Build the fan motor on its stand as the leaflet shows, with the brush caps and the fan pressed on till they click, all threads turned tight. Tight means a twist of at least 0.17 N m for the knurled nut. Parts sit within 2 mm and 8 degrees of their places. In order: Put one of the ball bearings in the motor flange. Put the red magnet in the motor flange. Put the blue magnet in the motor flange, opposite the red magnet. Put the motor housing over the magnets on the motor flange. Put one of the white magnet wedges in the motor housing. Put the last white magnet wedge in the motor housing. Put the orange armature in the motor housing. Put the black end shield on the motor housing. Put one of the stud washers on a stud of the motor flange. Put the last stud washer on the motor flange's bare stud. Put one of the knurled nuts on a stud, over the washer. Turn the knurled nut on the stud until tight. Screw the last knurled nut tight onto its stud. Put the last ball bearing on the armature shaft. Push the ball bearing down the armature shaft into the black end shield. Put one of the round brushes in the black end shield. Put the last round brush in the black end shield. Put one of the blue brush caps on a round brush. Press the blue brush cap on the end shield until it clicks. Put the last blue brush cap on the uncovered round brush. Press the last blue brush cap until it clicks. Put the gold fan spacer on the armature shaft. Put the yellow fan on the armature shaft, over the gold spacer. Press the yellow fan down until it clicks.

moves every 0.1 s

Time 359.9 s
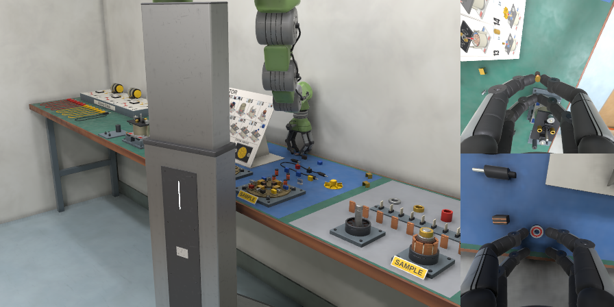C518 R571662745500600500424500565025t519479647i518521646m482521646r482480646e550589672 L436622773500600500435500424004t519510646i518490646m482496646r482506645e448580700

Rt500505500i500496500m500496500r500504500
Rt500505500i500496500m500496500r500504500
Rt500501500i500499500m500499500r500501500
Rt500504498i500494498m500495498r500505498
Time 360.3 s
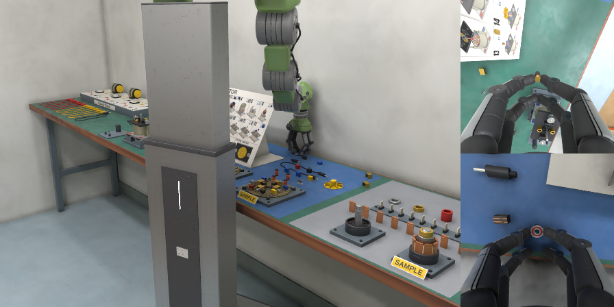C518 R572662745500600500424500565019t519483647i518517647m482516646r482484646e550589672 L436622773500600500435500424004t519510646i518490646m482496646r482506645e448580700

Rt500505498m500495498r500505498
Ri500493498m500495498r500505498
hold
hold
R500499498m500499500
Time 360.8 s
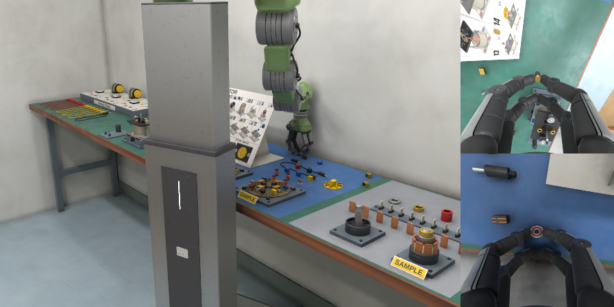C518 R571662746500600500424500565017t519483646i518516646m482511644r482489644e550589672 L436622773500600500435500424004t519510646i518490646m482496646r482506645e448580700

R500497498
R500495498
R500493499
R500491499t500503499i500496499m500499500r500501500
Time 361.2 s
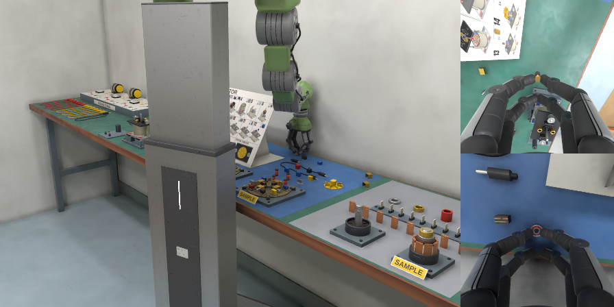C518 R571661745500600500424500565010t519487645i518512645m482511644r482489644e550589671 L436622773500600500435500424004t519510646i518490646m482496646r482506645e448580700

R500489499
R500492498t500502500r500501500
Rt500497501i500503501m500503502r500496502
Rt500501500i500498500m500498500r500501500
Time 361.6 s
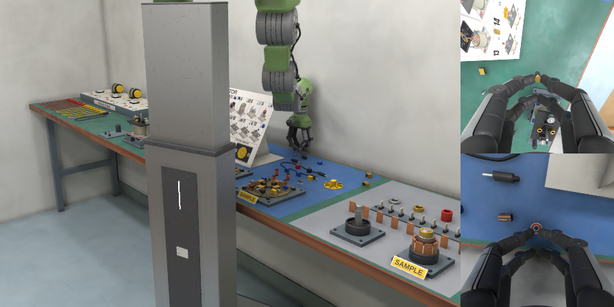C518 R571657745500600500424500565007t519487645i518511645m482511645r482489645e550589671 L436622773500600500435500424004t519510646i518490646m482496646r482506645e448580700

Rt500498501i500504502m500503502r500496502
R500497499500499500500t500495502i500507502m500507502r500493502
R500491499500497500500t500494501
R500486499500495500500
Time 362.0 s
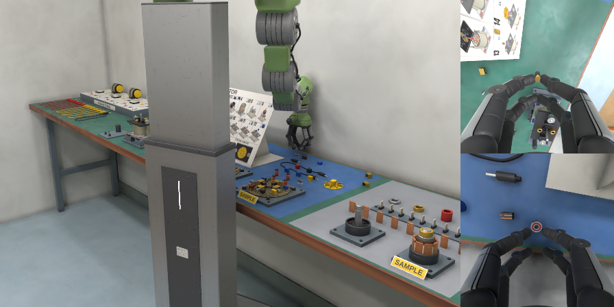C518 R571655745500600500422500563018t519483647i518516647m482517647r482483647e550589671 L436622773500600500435500424004t519510646i518490646m482496646r482506645e448580700

R500485499500494500500m500502500
R500488499500495500500
R500493498i500501500
hold
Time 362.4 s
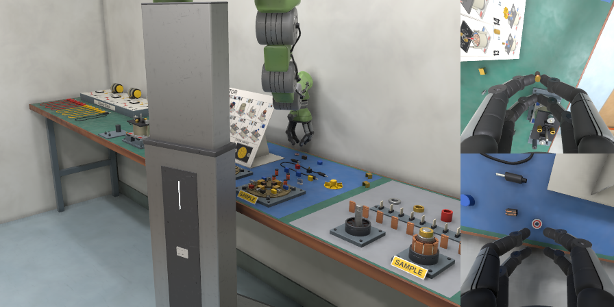C518 R571651745500600500419500559019t519482646i518517647m482518647r482482647e550588671 L436622773500600500435500424004t519510646i518490646m482496646r482506645e448580700

hold
R500500499
Rt500495502i500505501m500505501r500495501
Rt500480505i500520504m500520504r500480504
Rt500465505i500539504m500539504r500461504
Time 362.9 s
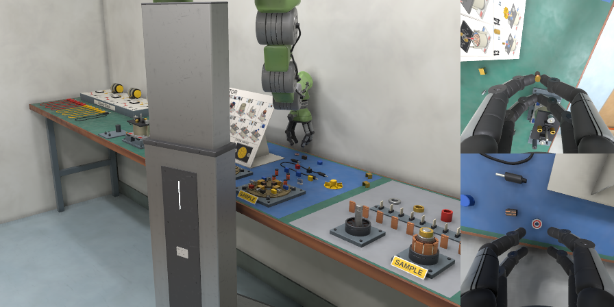C518 R571651745500600500419500559045t519469650i518530650m482530650r482470650e550588671 L436622773500600500435500424004t519510646i518490646m482496646r482506645e448580700

Rt500454499i500547499m500547499r500453499
Rt500466495i500537495m500537495r500463495
Rt500480495i500520495r500480495
Lm500516491r500484491
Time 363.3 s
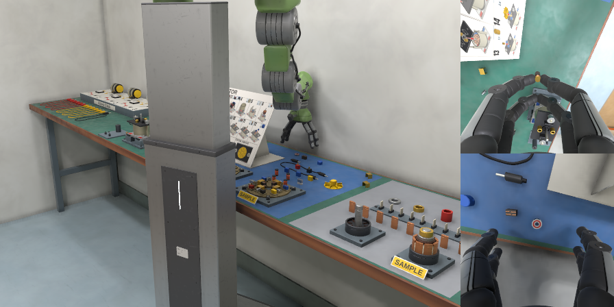C518 R571651745500600500419500559126t519428647i518572647m482572647r482427647e550588671 L436622773500600500435500424004t519510646i518490646m482496646r482506645e448580700

Lt500488495
Lm500515491r500485491
Rt500502500i500499500m500499500r500501500 Lr500484491
Rt500510500i500494500m500493500r500506500 Lt500487494m500516491
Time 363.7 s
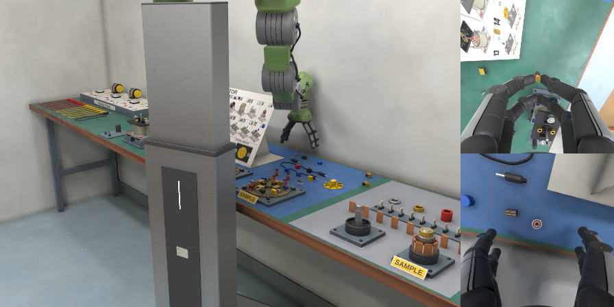C518 R571651745500600500419500559126t519428647i518573647m482573647r482427647e550588671 L436622773500600500435500424004t519511646i518491646m482496645r482506645e448580700

Rt500512500i500488500m500488500r500511500 Lm500515491r500485491
Rt500510500i500489500m500488500r500511500 Lm500516491r500484492
Rt500507499i500490499m500489499r500510499 Lm500515491r500485492
Rt500505500i500490500m500489500r500510500 Lm500516492r500483492
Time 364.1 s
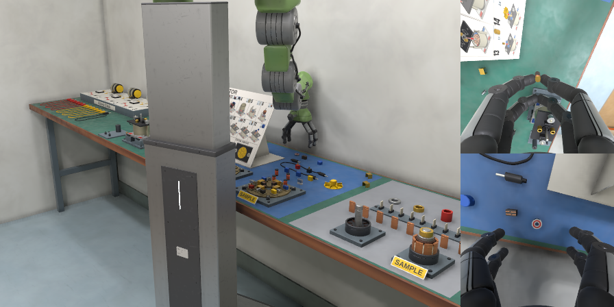C518 R571651745500600500419500559101t519441647i518558647m482557646r482442647e550588671 L436622773500600500435500424004t519511646i518491646m482496645r482506645e448580700

Rt500505500i500489500m500488500r500511500
Rt500506500i500488500m500487499r500512500
Rt500507500i500489497m500488495r500511498
Rt500508500i500489492m500488489r500511493
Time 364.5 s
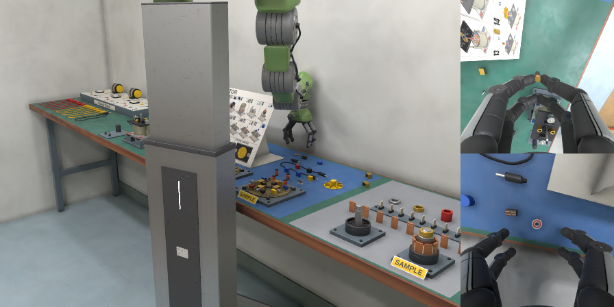C518 R571651745500600500419500559079t519449647i518543645m482541643r482456646e550588671 L436622773500600500435500424004t519511646i518491646m482495645r482506645e448580700

Rt500508500i500487486m500488486r500512487
Rt500509496i500488487m500489489r500512486
Rt500509492i500489491m500490494r500511490
Rt500509489i500492497m500497498r500509496
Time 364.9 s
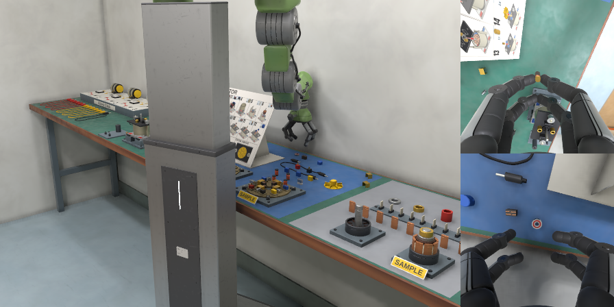C518 R571651745500600500419500559051t519461641i518528631m482527631r482471631e550588671 L436622773500600500435500424004t519511646i518491646m482495645r482506645e448580700

Rt500512488i500497499m500496500r500503499
Rt500510491i500497500m500497500r500504500
Rt500508495r500502500
Rt500497502i500497499m500498499r500503499
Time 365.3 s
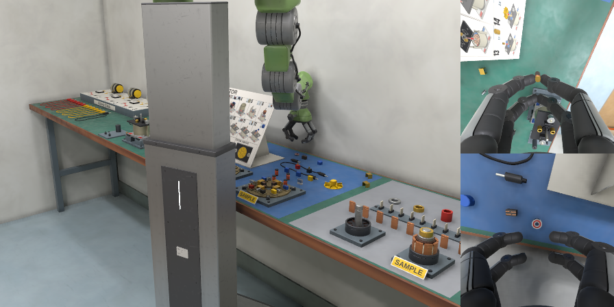C518 R571651745500600500419500559036t519473631i518524631m482524631r482476631e550588671 L436622773500600500435500424004t519511646i518491646m482495645r482506645e448580700

Rt500501500i500499500m500499500r500501500
Rt500502499i500499500m500499500r500501500
Rt500506497i500496499m500495499r500505499
Rt500502499i500501500m500500501r500500501
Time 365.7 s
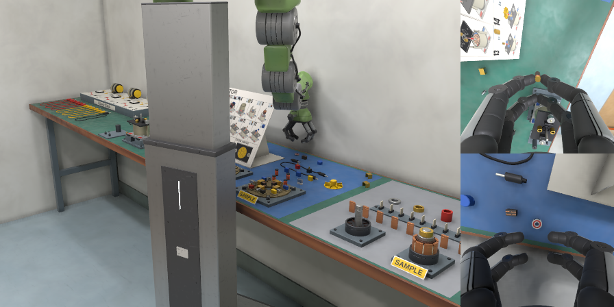C518 R571651745500600500419500559031t519475630i518522630m482522630r482478630e550588671 L436622773500600500435500424004t519511646i518491646m482495645r482506645e448580700

Rt500502500i500501500m500501500r500499500
Ri500502501
hold
Rm500501500r500499500
R500507499
R500517498
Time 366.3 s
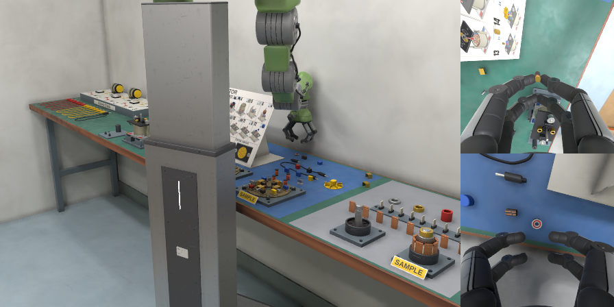C518 R571651745500600500419500559032t519476630i518524631m482524630r482476630e550588671 L436622773500600500435500424004t519511646i518491646m482495645r482506645e448580700

R500524498
R501525498
R501521499
R500517498
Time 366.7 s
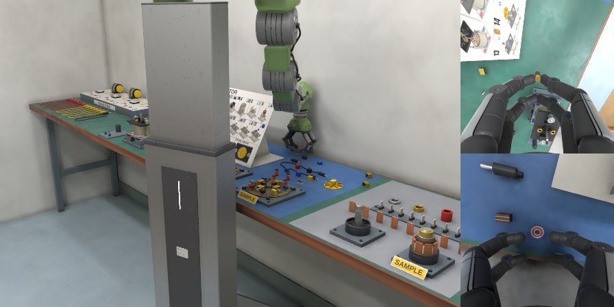C518 R571662745500600500419500559032t519476630i518524631m482524630r482476630e550589672 L436622773500600500435500424004t519511646i518491646m482495645r482506645e448580700

R500509499
hold
hold
hold
hold
